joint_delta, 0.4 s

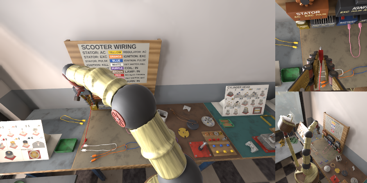R joints -33 19 15 70 -10 67 51, 638 336 330, 21 -6 -98, -27 -96 0, 11. Torso joints 215. Base. Camera 60 173 865, 73 -21 -65, -27 -96 0

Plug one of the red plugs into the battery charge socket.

R554479545592499376455489 T499 B500500500
